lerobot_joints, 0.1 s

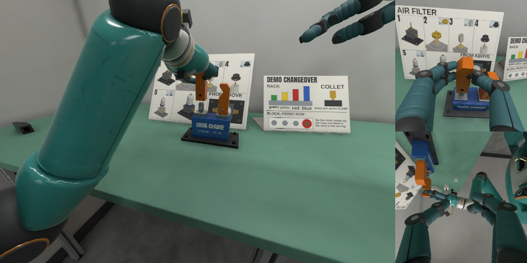R joints 74 28 -20 74 106 -100 -146, 472 6 264, -35 76 -55, -91 -42 0, 42, tips 0 -30 146, 12 29 147, -12 29 147. L joints 30 13 -9 131 -20 -87 117, 536 243 193, 91 24 -33, 25 -97 0, 13, tips 0 16 144, 12 -14 146, -12 -14 146. Torso joints 480. Base. Head 30 26. Camera 188 46 216, 78 45 -43, 50 -87 0
{"right_j1.pos": 73.6, "right_j2.pos": 27.8, "right_j3.pos": -19.9, "right_j4.pos": 73.9, "right_j5.pos": 106.4, "right_j6.pos": -100.2, "right_j7.pos": -145.8, "right_grip.pos": 33, "right_thumb_x.pos": 0.0, "right_thumb_y.pos": -29.9, "right_thumb_z.pos": 145.5, "right_index_x.pos": 11.5, "right_index_y.pos": 28.6, "right_index_z.pos": 146.8, "right_middle_x.pos": -11.5, "right_middle_y.pos": 28.8, "right_middle_z.pos": 146.8, "left_j1.pos": 30.1, "left_j2.pos": 12.6, "left_j3.pos": -9.1, "left_j4.pos": 130.6, "left_j5.pos": -19.8, "left_j6.pos": -86.5, "left_j7.pos": 116.6, "left_grip.pos": 10, "left_thumb_x.pos": 0.0, "left_thumb_y.pos": 16.3, "left_thumb_z.pos": 144.3, "left_index_x.pos": 11.5, "left_index_y.pos": -13.5, "left_index_z.pos": 146.0, "left_middle_x.pos": -11.5, "left_middle_y.pos": -13.7, "left_middle_z.pos": 146.0, "t1.pos": 479.7, "forward.pos": 0.0, "left.pos": 0.0, "turn_left.pos": 0.0, "pan.pos": 30.1, "tilt.pos": 25.7}

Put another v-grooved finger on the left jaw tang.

{"right_j1.pos": 73.4, "right_j2.pos": 27.7, "right_j3.pos": -20.0, "right_j4.pos": 73.7, "right_j5.pos": 106.3, "right_j6.pos": -100.1, "right_j7.pos": -146.0, "right_grip.pos": 33, "right_thumb_x.pos": 0.0, "right_thumb_y.pos": -29.6, "right_thumb_z.pos": 145.8, "right_index_x.pos": 11.5, "right_index_y.pos": 29.3, "right_index_z.pos": 146.7, "right_middle_x.pos": -11.5, "right_middle_y.pos": 28.9, "right_middle_z.pos": 146.7, "left_j1.pos": 28.2, "left_j2.pos": 13.0, "left_j3.pos": -10.3, "left_j4.pos": 130.0, "left_j5.pos": -20.9, "left_j6.pos": -84.5, "left_j7.pos": 118.3, "left_grip.pos": 0, "left_thumb_x.pos": 0.0, "left_thumb_y.pos": -8.9, "left_thumb_z.pos": 131.0, "left_index_x.pos": 11.5, "left_index_y.pos": 7.2, "left_index_z.pos": 136.3, "left_middle_x.pos": -11.5, "left_middle_y.pos": 7.0, "left_middle_z.pos": 136.2, "t1.pos": 480.4, "forward.pos": 0.1, "left.pos": 0.1, "turn_left.pos": 0.0, "pan.pos": 30.1, "tilt.pos": 25.7}
